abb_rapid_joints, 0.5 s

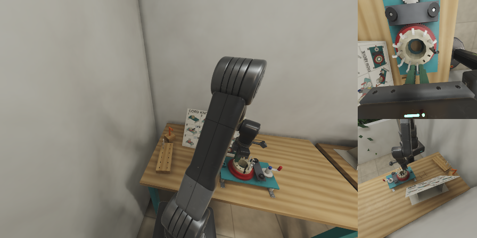R joints 31 34 97 1 50 63, 397 -278 969, 0 2 -100, -100 10 1, 9. Torso joints 502. Base. Camera -81 7 1562, 82 8 -57, 10 -100 0
MoveAbsJ [31.5,33.6,97.4,1.2,49.8,63.4], vmax, fine, tool0;
g_MoveTo 9.2;
Set_torso [502.5];
Set_base [0.0,0.0,0.0];

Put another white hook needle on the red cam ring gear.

MoveAbsJ [30.3,28.0,95.1,1.1,57.8,62.8], vmax, fine, tool0;
g_MoveTo 16.2;
Set_base [0.0,0.1,0.0];
